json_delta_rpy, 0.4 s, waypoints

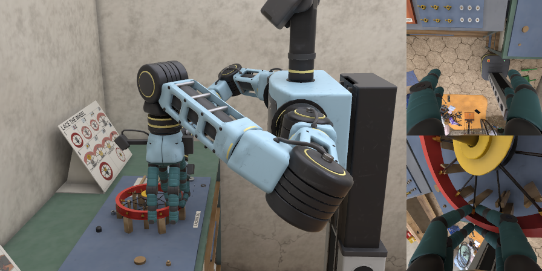R 395 -137 87, 2 55 -84, -27 -80 -53, 3, tips 19 -10 130, 19 9 130, -19 8 129, -19 -7 129. L 331 340 334, 0 0 -100, 0 -100 0, 112, tips 19 66 131, 19 -66 131, -19 -66 131, -19 66 131. Base. Camera 202 1058 683, 8 -95 -30, -100 -8 -2

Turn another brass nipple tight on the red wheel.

{"right": {"position": {"x": 1.5, "y": -1.1, "z": 3.3}, "rotation": {"roll": -2.9, "pitch": 2.3, "yaw": -1.6}, "thumb": {"thumb_x": 0.0, "thumb_y": 0.1, "thumb_z": -0.4}, "index": {"index_x": 0.0, "index_y": -0.3, "index_z": -0.4}, "middle": {"middle_x": 0.0, "middle_y": -0.2, "middle_z": -0.4}, "ring": {"ring_x": 0.0, "ring_y": 0.1, "ring_z": -0.4}}}
